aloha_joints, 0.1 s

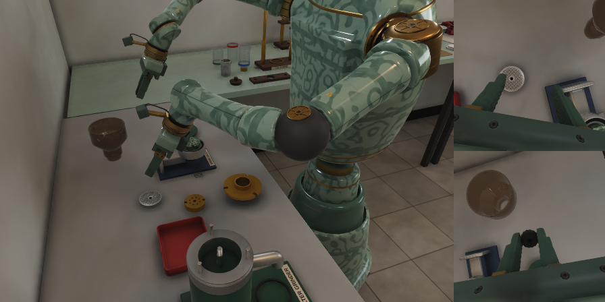R joints 115 43 -120 101 -125 64 -132, 594 -231 173, 47 1 -88, 1 -100 -1, 24. L joints 82 25 -88 91 -149 77 28, 593 55 102, 47 -19 -86, -39 -92 -1, 70. Torso joints 313. Base. Camera 614 769 604, -24 -79 -56, -96 29 -1
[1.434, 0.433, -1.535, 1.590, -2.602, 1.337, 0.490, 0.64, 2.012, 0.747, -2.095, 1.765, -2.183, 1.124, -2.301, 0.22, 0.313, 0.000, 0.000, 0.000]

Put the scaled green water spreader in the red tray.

[1.480, 0.405, -1.545, 1.696, -2.597, 1.416, 0.502, 0.64, 2.013, 0.747, -2.095, 1.765, -2.183, 1.124, -2.301, 0.17, 0.312, 0.000, 0.000, 0.000]
